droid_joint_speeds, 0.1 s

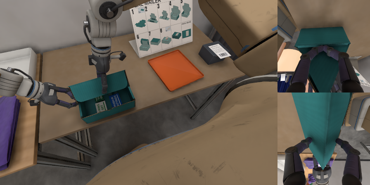R joints 109 15 -115 93 -54 17 4, 421 -91 168, 3 24 -97, -98 22 2, 67, tips 0 -41 147, 0 42 147. L joints 88 11 -109 65 -46 24 -39, 456 30 96, -6 -51 -86, 98 -19 4, 0, tips 0 5 145, 0 -5 146. Torso joints 534. Base. Head -34 57. Camera 75 -39 590, 44 -30 -84, -56 -83 0

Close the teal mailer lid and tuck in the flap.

[-0.17, 0.11, -0.03, 0.42, 0.16, -0.64, 0.14, 0.35, 0.000, 0.000, 0.000, 0.000, 0.000, 0.000, 0.00, 0.00, 0.00, 0.00, 0.00, 0.00, 0.00, 1.00, 0.000, 0.000, 0.000, 0.000, 0.000, 0.000, 0.000, 0.000, 0.000, 0.00, 0.00, 0.00]
